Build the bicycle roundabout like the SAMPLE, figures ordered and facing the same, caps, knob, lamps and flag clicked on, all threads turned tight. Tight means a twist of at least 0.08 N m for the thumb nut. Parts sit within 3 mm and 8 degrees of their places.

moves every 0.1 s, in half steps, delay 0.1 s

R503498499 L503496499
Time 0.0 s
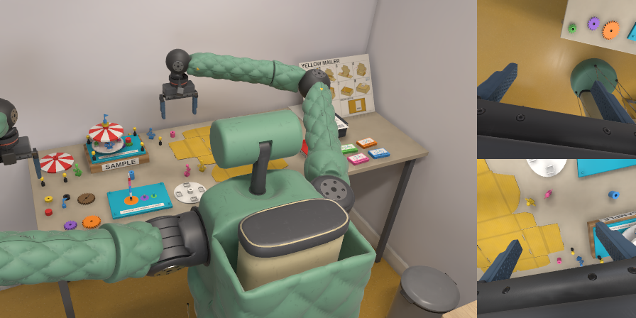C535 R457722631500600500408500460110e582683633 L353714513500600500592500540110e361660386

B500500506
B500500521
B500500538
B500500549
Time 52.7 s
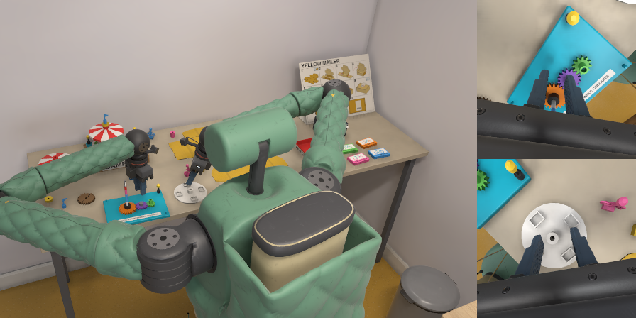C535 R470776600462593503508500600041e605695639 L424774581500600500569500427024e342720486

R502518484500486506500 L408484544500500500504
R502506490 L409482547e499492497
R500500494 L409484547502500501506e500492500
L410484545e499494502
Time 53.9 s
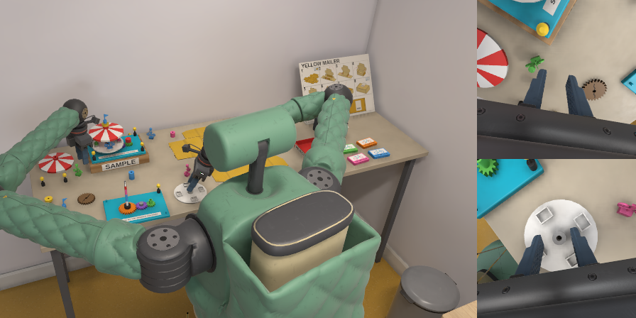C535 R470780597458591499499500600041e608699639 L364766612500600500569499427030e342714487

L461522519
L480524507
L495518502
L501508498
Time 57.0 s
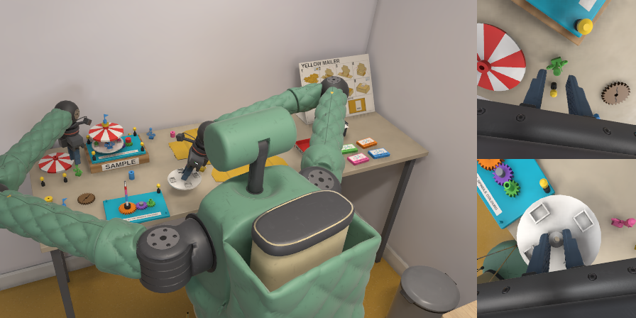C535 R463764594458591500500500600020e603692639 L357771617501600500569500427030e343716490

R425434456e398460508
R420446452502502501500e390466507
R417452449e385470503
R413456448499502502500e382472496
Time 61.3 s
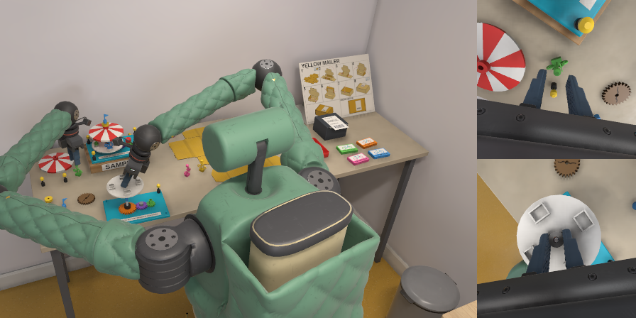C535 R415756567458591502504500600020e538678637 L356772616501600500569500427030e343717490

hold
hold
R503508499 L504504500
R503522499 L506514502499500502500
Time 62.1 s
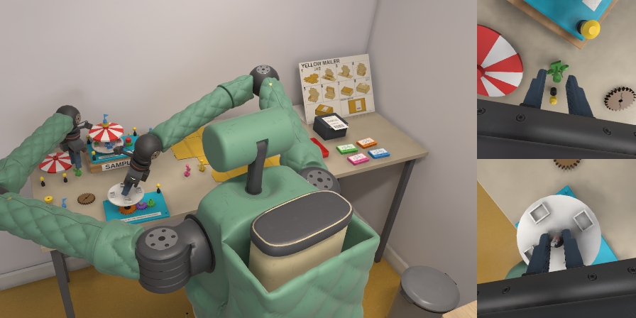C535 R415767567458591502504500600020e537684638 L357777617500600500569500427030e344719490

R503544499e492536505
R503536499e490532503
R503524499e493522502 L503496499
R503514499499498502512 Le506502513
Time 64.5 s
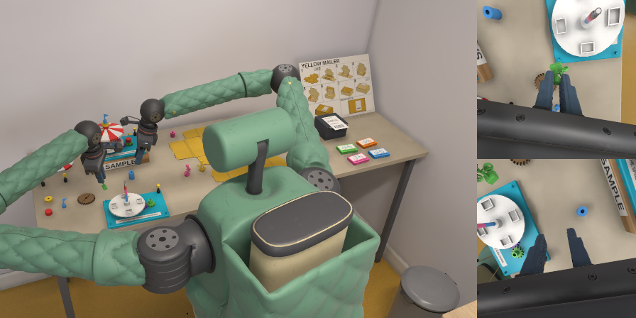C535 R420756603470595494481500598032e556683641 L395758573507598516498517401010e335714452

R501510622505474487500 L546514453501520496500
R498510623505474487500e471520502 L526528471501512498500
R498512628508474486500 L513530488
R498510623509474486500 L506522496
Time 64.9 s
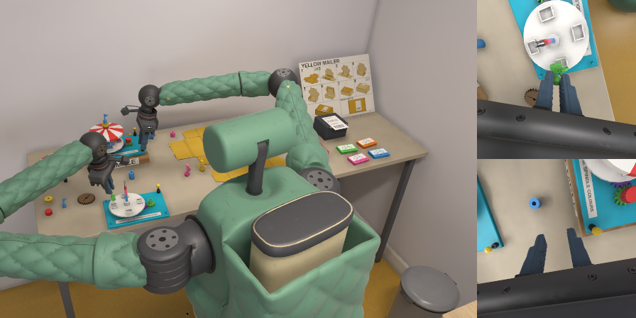C535 R419759634483598491460501592032e555688642 L404762562511598517483519403010e334715444

R499508621509474488500 L503510499
R499506621508476490500 L503500499
R499508626508478490500
R499510621510480491500e433520490
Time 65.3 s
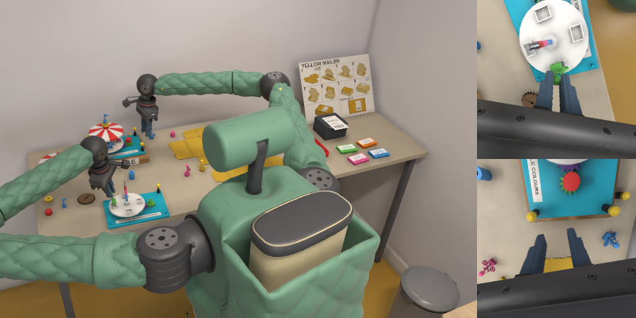C535 R419762662493600494443501582032e548691642 L405764561512598517483519403010e334717444

R497510614509482493500e432520487
R496512599508486495500
R498522578506490496500
R500532549505492498500
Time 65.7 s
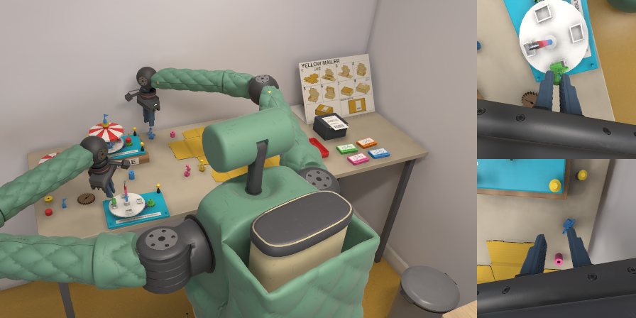C535 R418765686499600498434501575032e538694640 L405764562512598517483519403010e334717444

R502530524
R502520507
R503508499
hold
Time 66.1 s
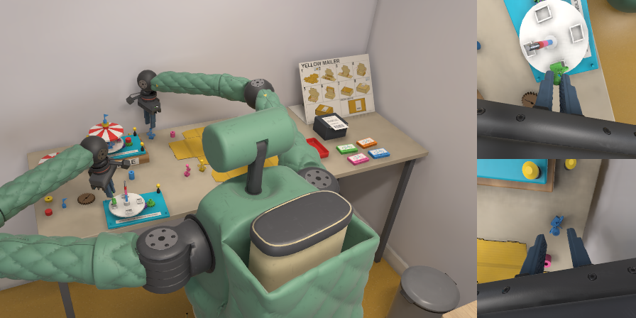C535 R418772691500600500432500573032e534698639 L405764562512598517483519403010e334717444

hold
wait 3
L504496501
hold
hold
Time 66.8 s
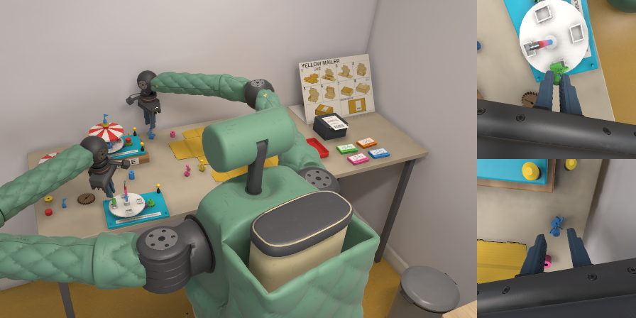C535 R418772690500600500432500573032e534698639 L405764562512598517483519403010e334717444

hold
L503500499
L501504496500502500500
L500506496
L500508496
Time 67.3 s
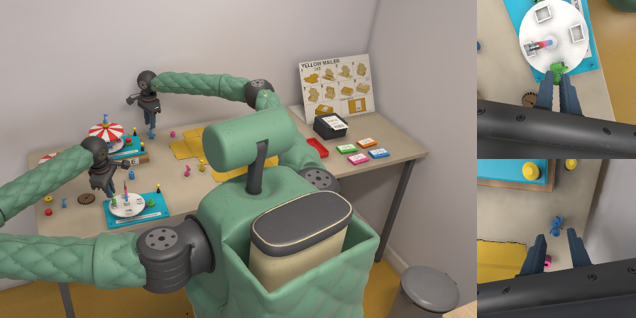C535 R418772690500600500432500573032e534698639 L405765562512598517482519403010e334717444

L501508498
L503504499
L503500497
hold
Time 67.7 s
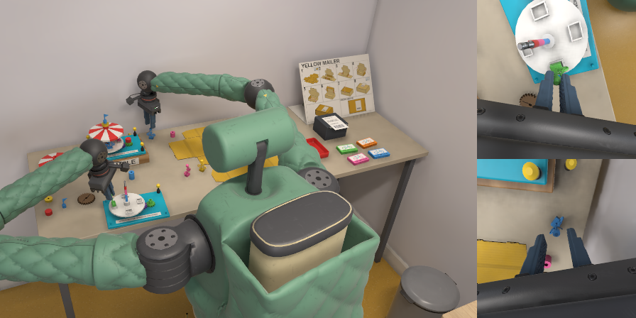C535 R418772690500600500432500573032e534698639 L404767561512598517482519403010e334718443

L503498497499500502500
L504500501493500506500
L505500504488500508500
R502498501 L506500507486500510500
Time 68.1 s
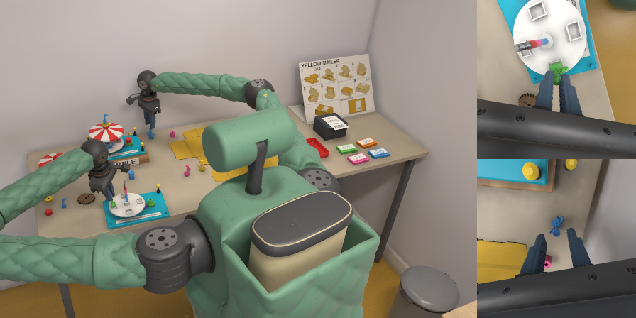C535 R418772690500600500432500573032e534698639 L404767561511598516482518403010e334718444

L507500505486502510500
L507500505488502510500
L505500504488500510500
L505500504488500508500
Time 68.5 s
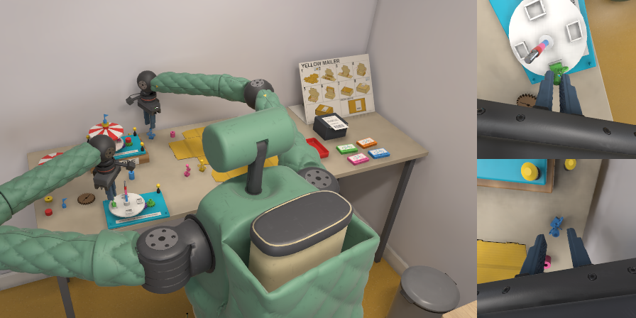C535 R418772691500600500432500573032e534699639 L405768562503600505480506402010e335716454

hold
hold
hold
R505504498 L503496499500500500511
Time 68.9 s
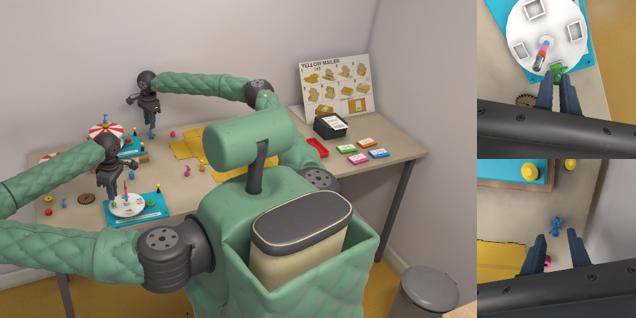C535 R418772691500600500432500573032e534698639 L405769563500600500480500402010e335716458

R505514498
R506522500
R504520500
R504514500
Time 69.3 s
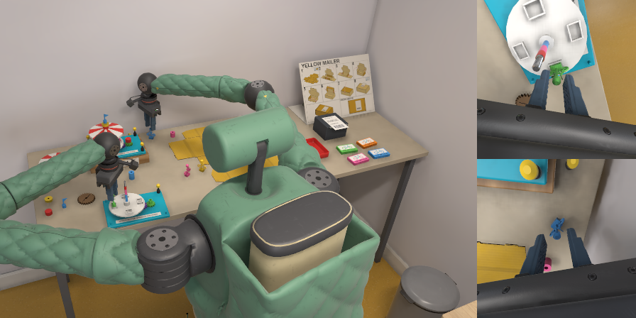C535 R418775690500600500432500573032e534700639 L405768563500600500480500402021e335716458

R503506499
R503502499
hold
R503498499500500500468
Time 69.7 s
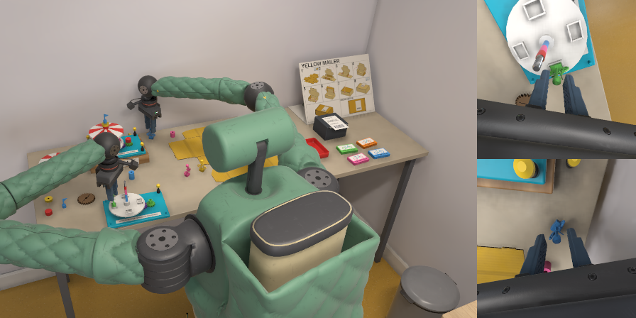C535 R418777690500600500432500573032e534701640 L405768563500600500480500402021e335716458

hold
hold
hold
hold
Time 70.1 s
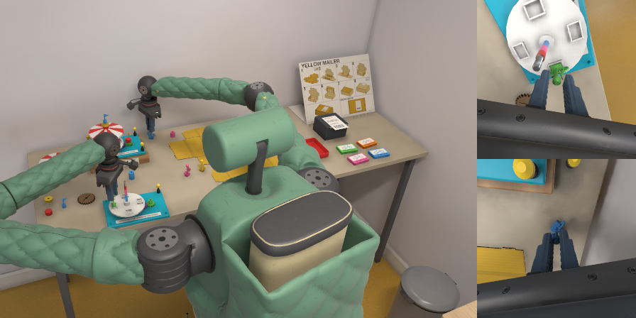C535 R418778690500600500432500573011e534701640 L405768563500600500480500402021e335716458

hold
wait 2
R503484499 L503484499
R503468497500502500500 L496472499500498500500
R508452486500508500500 L473472498500494500500
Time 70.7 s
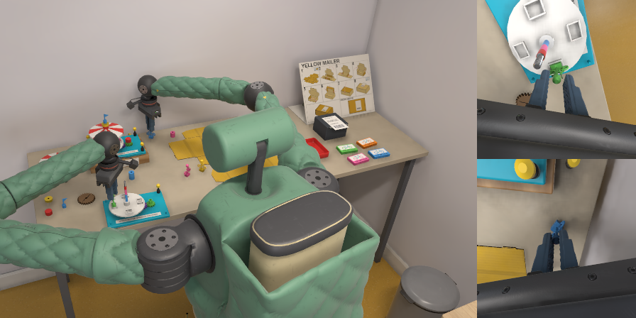C535 R418776690500600500432500573011e534701640 L405767563500600500480500402021e335715458

R512444468500514500500 L444482496500488500505e496490471
R520450437499526502500e526474504 L419498493500482500500
R529460406497538503500e542470507 L404510493500476500515
R536464389497550503500e551468507 L395518494502470501500
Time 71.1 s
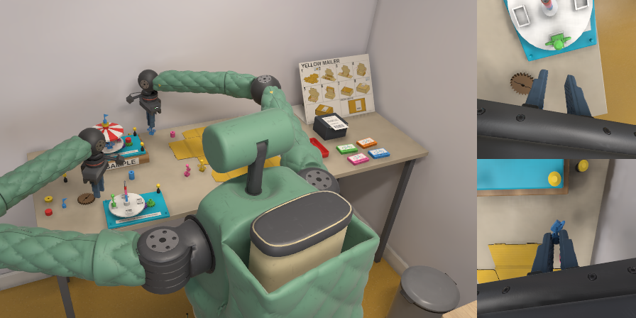C535 R421766680499600500444499583011e540694640 L391765562501600500491500400036e335713451

R535474385497556503500 L398522493502470501504
R534476387496560505500 L396522492499470502500
R532476392496562505500 L395522494499470502500
R528476397496562505500e527474497 L399522496500470500500
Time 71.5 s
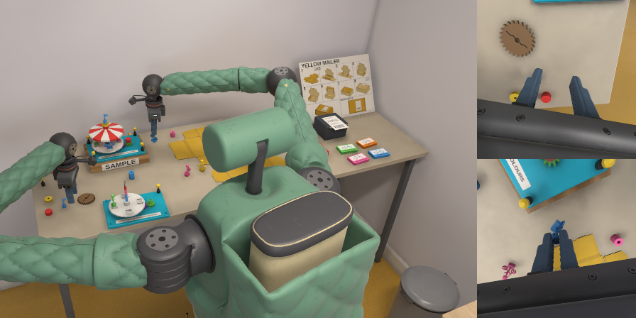C535 R428760656496600500483499598011e554686641 L368770560500600500513500401041e334714439

R523476400498562506500 L404526493500474500500
R518476402499562504500 L427534494501482503500
R515478405500562504500 L450538496501488503500
R511478410500560504500 L477530500
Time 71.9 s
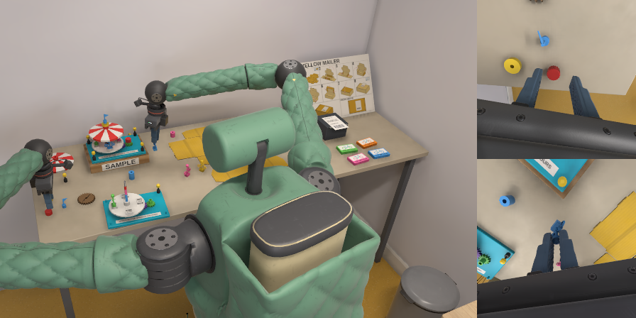C535 R432755635492600502529500596011e561678640 L349777559501600500530500405041e334717434

R507478409500560504500e481466488 L496520500500498500500
R503476407502562505500e467462485 L504508501
R500476406503562503500e459460484 L504500500
R494478408503560503500e448460480
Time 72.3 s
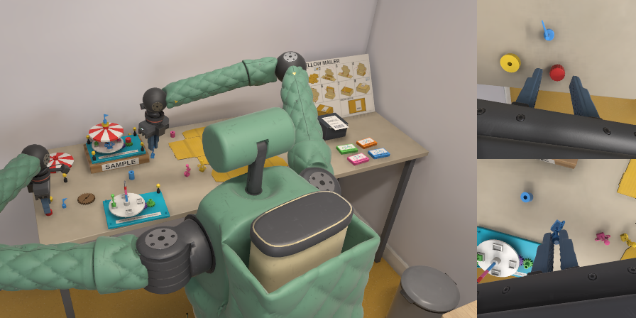C535 R433751615491599508568501573011e560669638 L347782559501600500532500405041e335719433

R492478407503560503500e441456475
R488478403503562503500
R483476404503562503500
R477474397504562501500
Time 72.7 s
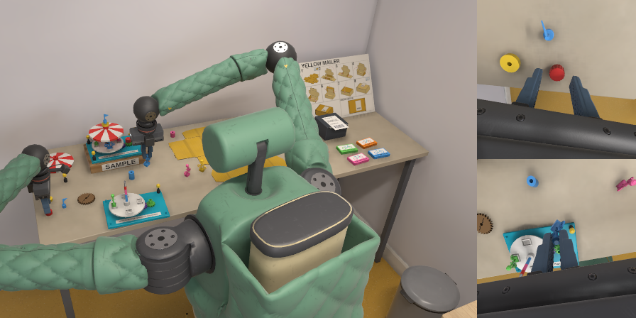C535 R431747597493599514591501541011e549658632 L347782559501600500532500405041e335719433

R477474393504560501500
R475472390504558501500e402452443
R474474388504554500500 L503496499
R476480401504544500500
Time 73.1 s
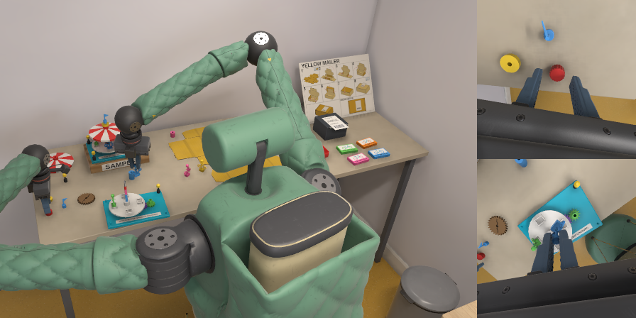C535 R424741571500598519600501492011e530646621 L347782559501600500532500405041e335719433

R481492416502534501500
R490512443500524500500
R497536469500514500500
R499564485
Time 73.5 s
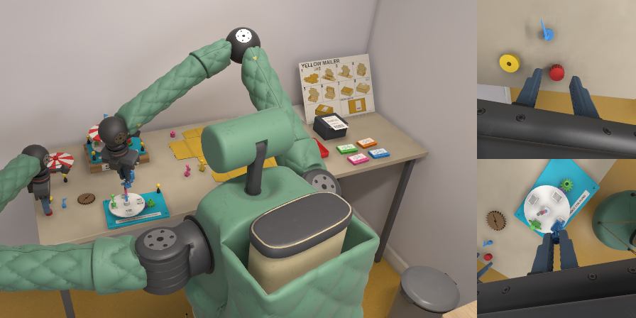C535 R420742555506598521595501469011e515640611 L347782559501600500532500405041e335719434

R500580494499502502500
R503574499
R503562499
R503540499e477526500
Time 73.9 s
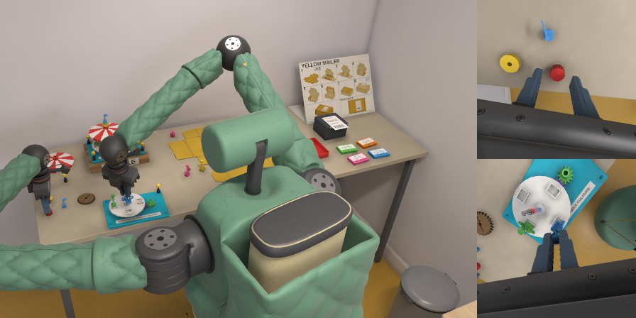C535 R419759554506598520594501467011e508647611 L347782559501600500532500405041e335719434

R504524500
R504510500
hold
hold
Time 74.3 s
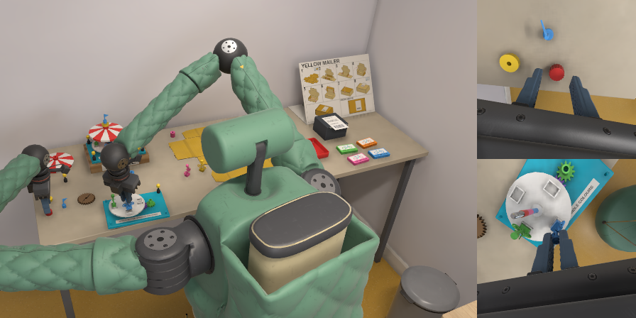C535 R420764554505598520594502467011e505650611 L347782559501600500532500405041e335719434

hold
R503500499
R501504498
R500508500500498500500
R502508501
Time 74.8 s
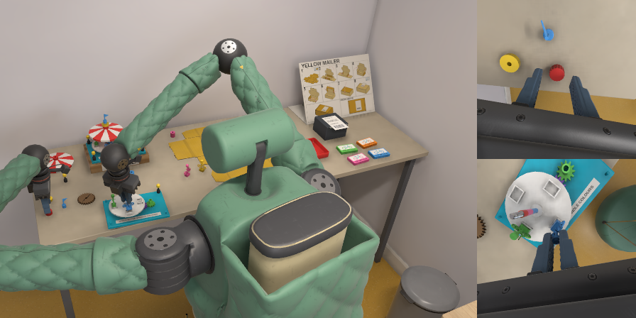C535 R420764554505598520594502467011e505650611 L347782559501600500532500405041e335719434

R503508499
hold
R501500496
R501498496499500502500
